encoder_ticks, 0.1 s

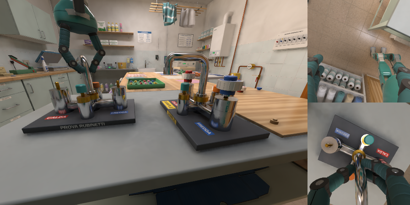R joints 133 36 -110 65 -48 81 127, 555 -42 1003, -10 2 -99, -16 99 3, 12, tips 0 -15 146, 12 12 147, -12 15 147. L joints 99 117 -49 124 -56 105 -51, 301 380 1116, 0 0 -100, 0 -100 0, 126, tips 0 75 145, 12 -74 147, -12 -74 147. Torso joints 435. Base. Head -30 20. Camera 184 -47 1013, 81 -47 -34, -50 -87 0
3558,2454,796,2791,1502,2969,3488,12,0,-15,146,12,12,147,-12,15,147,3175,3385,1488,3457,1412,3243,1467,126,0,75,145,12,-74,147,-12,-74,147,435,0,0,2048,1707,2275

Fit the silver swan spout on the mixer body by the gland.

3558,2454,796,2792,1502,2968,3488,0,0,15,130,12,-7,137,-12,-9,136,3175,3385,1488,3457,1412,3243,1467,126,0,75,145,12,-74,147,-12,-74,147,435,0,0,2048,1707,2275
